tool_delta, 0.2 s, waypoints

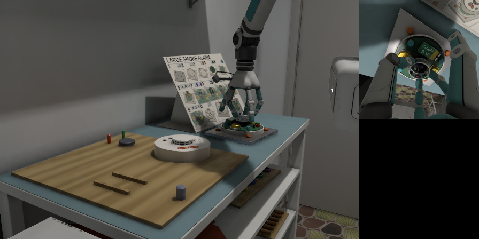R 222 248 1130, 0 100 0, 91 0 42, 45, tips 0 -30 146, 90 -29 145, 18 25 146, -18 25 146, -90 -29 145. Base. Camera 326, 0 23 97, 100 0 0

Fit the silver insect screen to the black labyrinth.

R500501509500500500485t500506497i500500500m496495498r504495498l500500500 B500500500
